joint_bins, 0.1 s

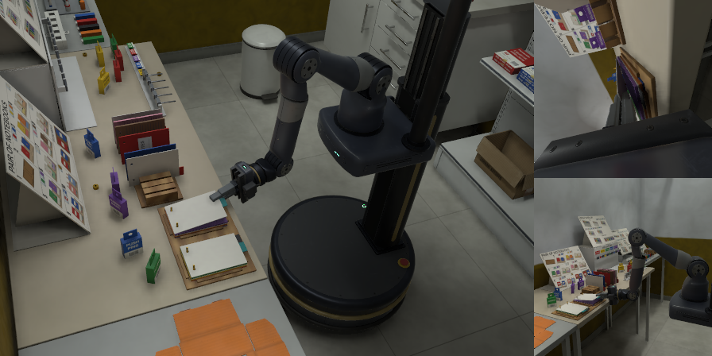R joints -19 67 104 4 -73 91, 603 171 42, 96 26 -14, -14 0 -99, 1. Torso joints 507. Base. Camera 961 1247 1182, -31 -66 -68, -93 37 7

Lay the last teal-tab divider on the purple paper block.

128 128 128 128 128 128 30 128 128 128 128
